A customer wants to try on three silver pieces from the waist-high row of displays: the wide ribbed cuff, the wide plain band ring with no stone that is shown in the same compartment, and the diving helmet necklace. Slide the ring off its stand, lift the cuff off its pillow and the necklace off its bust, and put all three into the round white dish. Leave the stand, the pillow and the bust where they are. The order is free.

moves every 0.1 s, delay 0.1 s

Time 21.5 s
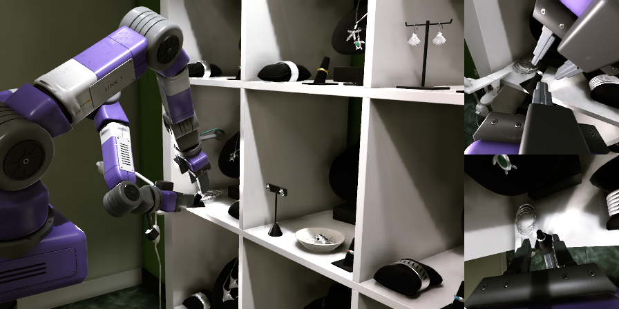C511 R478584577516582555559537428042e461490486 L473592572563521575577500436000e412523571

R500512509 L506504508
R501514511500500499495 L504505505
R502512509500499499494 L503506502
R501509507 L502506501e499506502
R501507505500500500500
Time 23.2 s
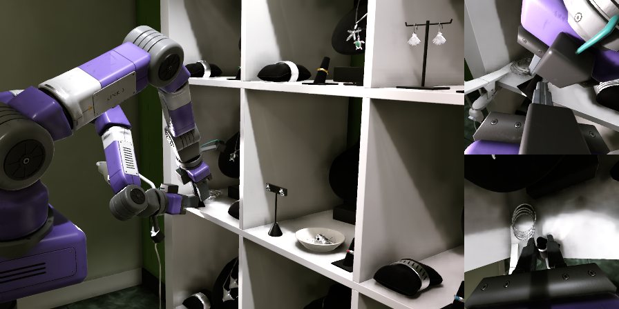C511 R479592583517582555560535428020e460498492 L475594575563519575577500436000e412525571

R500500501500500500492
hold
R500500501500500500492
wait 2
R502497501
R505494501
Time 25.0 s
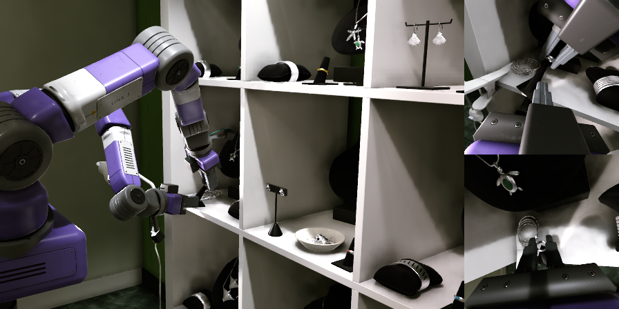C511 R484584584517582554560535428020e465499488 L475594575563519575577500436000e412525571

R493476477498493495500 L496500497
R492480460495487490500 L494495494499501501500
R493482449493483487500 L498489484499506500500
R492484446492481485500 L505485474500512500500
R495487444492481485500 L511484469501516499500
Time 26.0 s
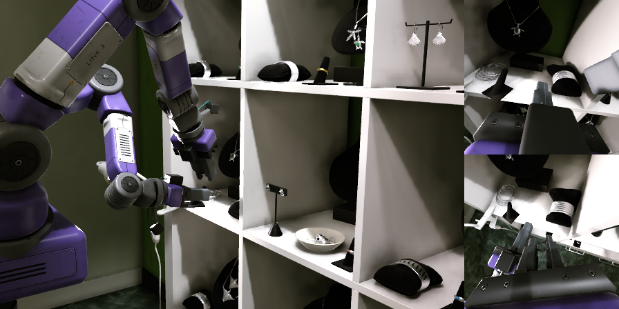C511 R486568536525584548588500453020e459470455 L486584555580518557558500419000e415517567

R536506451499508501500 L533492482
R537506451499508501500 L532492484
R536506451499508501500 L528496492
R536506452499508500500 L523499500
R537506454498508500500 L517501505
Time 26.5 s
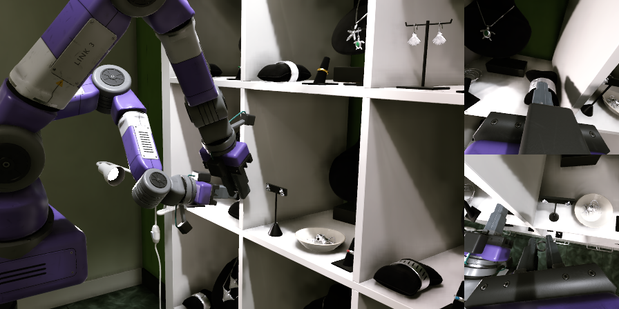C511 R506572509530586542580501440020e461470439 L503581548580518557558500419000e423518558

R538508458498508501500 L511501506
R540511471499507501500 L506501504
R543515486499506501500
R547519503498505501500 L500501501
R547521514498505501500
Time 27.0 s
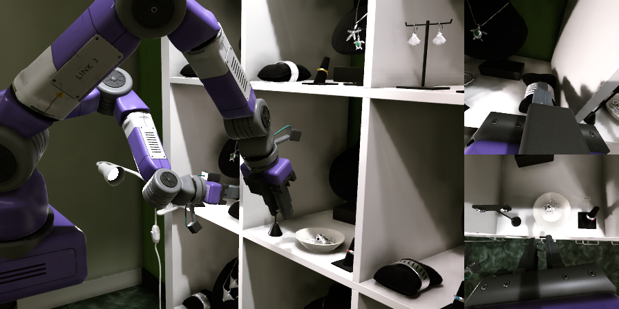C511 R528578493533587535572501430020e469478429 L507581550580518557558500419000e424518557

R538522517499504500500
R527521514499502500500
R516520510
R508520508
R505517506
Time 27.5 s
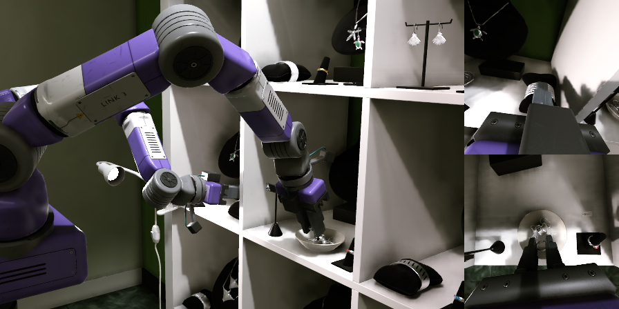C511 R544590500533589532569500427020e482495436 L507581550580519557558500419000e424518557

R503513505
R501507502
hold
hold
hold
R500500501500500500510
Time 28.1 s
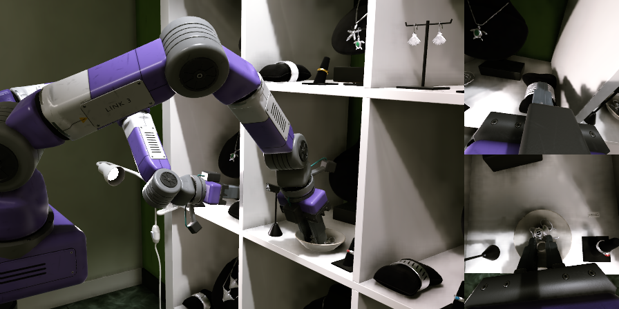C511 R545595502534588532569500427020e484499439 L507581550580518557558500419000e424518557

hold
R500500500
hold
hold
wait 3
R497490496500500500540 L500502500
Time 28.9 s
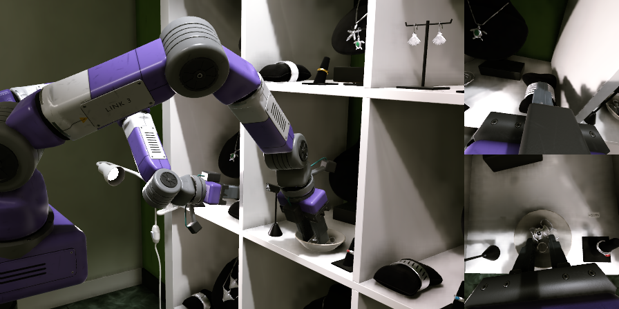C511 R545595502534588532568500427030e484499439 L507581550580518557558500419000e424518557

R494480492500500500540 L500505499
R489472487501500500540 L500508499
R482469484501500499540 L500510499
R470470481501500498540 L500510499
R460475480502500498500 L499510500
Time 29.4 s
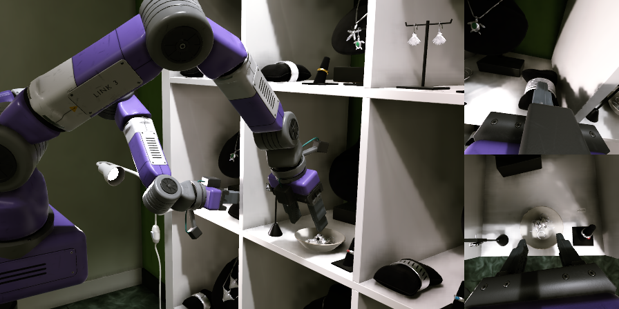C511 R539582496535587533568500427065e478488433 L507585550580518557558500419000e425521557

R457479487503501497500e464459499 L499512500
R459483497502501497500e464463512 L500513500e501512501
R464488512499501498500e472474521 L500511500
R469493523497502499500 L500511500500500501500
R471495533497503499500
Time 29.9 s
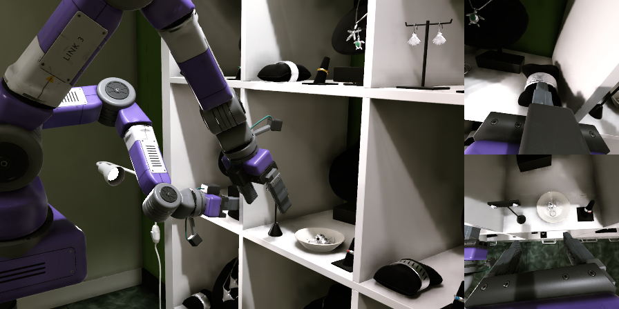C511 R517572494540585534567498426084e460468434 L507588550580517557558500419000e426525556

R470496540496504498500
R468496545496504498500
R468495546496504498500
R469495545496504498500
R469495545496503499500
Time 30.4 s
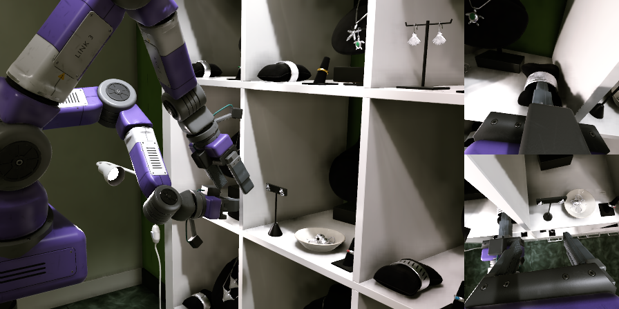C511 R500569517546585525561490422084e456466450 L507589550580516558558500419000e426526556

R472496543496503499500
R477499540496504498500 L500506500
R488504536497503498500
R500509531498501499500
R512513527
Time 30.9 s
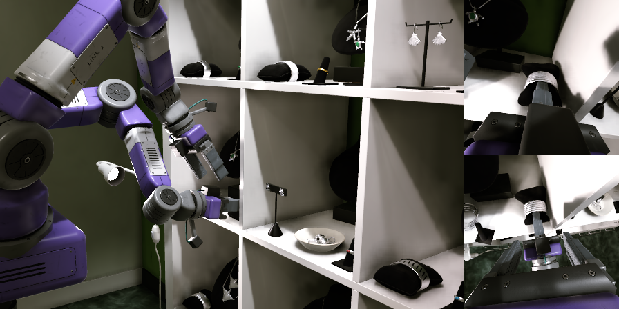C511 R488568539550585516556483419084e453471469 L507589550580516558558500419000e426526556

R519516523
R523518521500499499500
R525519521
R523517518
R519514514
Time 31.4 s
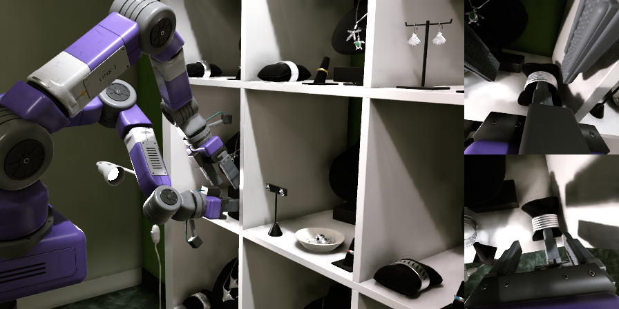C511 R499578551550585516557481420084e458483481 L507589550580516558558500419000e426526556

R512508509
R505504504
hold
R501500500499500500500
hold
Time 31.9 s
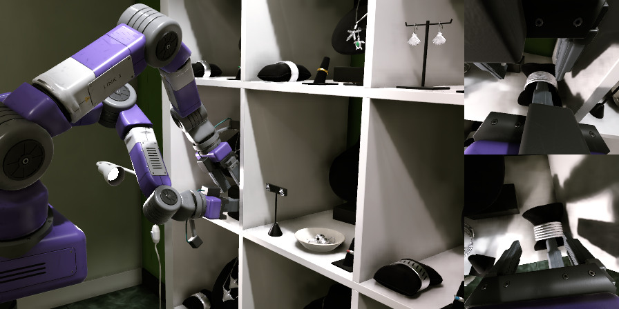C511 R503581554550585516557481420084e461489485 L507589550580516558558500419000e426526556

R501500500500500500500
hold
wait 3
R501501501
hold
hold
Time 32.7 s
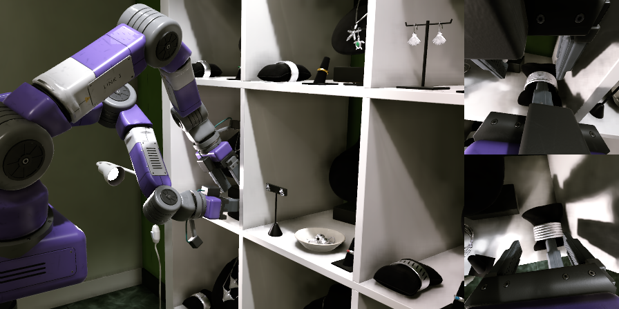C511 R503581554550585516557481420084e461489485 L507589550580516558558500419000e426526556

hold
R503505500
R507510500500499500500
R511515500
R512517500
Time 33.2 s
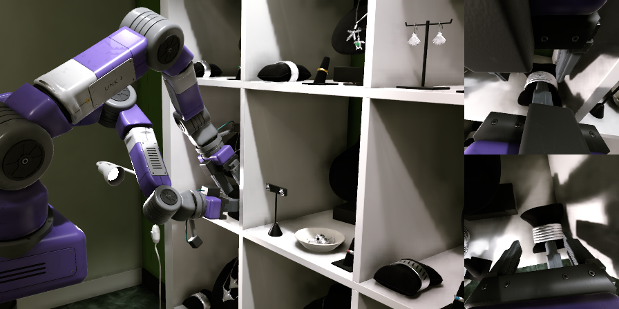C511 R505583554550585516557481420084e461490485 L507589550580516557558500419000e426526556

R511517500
R510515500
R508513501
R507512503
R506511503
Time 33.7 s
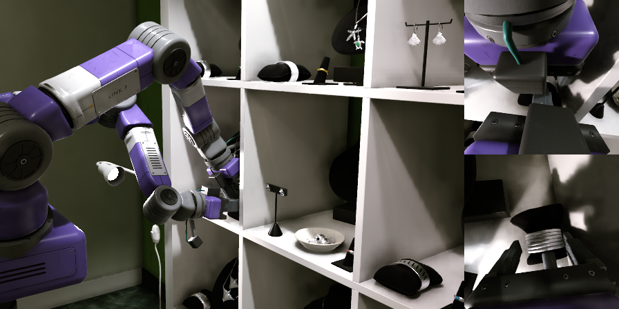C511 R511591554550585516557481420084e464496487 L507589550580516558558500419000e426526556

R504508502
R502506501
hold
hold
hold
R500501502501499500460
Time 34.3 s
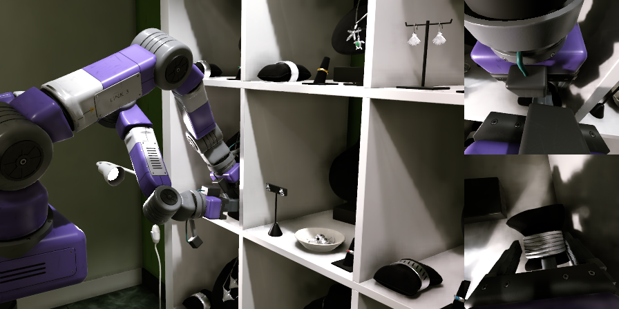C511 R512594554551585515557480420084e465499488 L507589550580516558558500419000e426526556

R500501502500499500460
R500501501500500501460
hold
R498501502501500501460
R498501503501500500490
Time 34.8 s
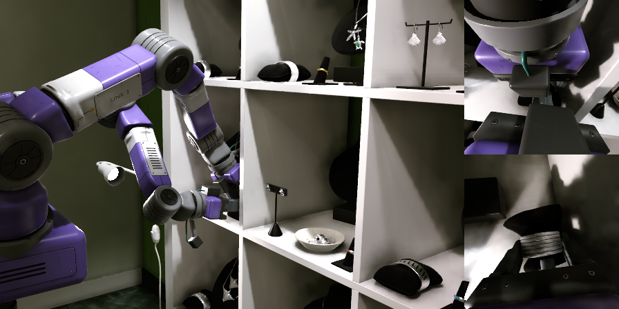C511 R513594554550585515557480421073e465499488 L507589550580516558558500419000e426526556

R498501503501500500490
R498501503501499501490
hold
R498501503501500501500
hold
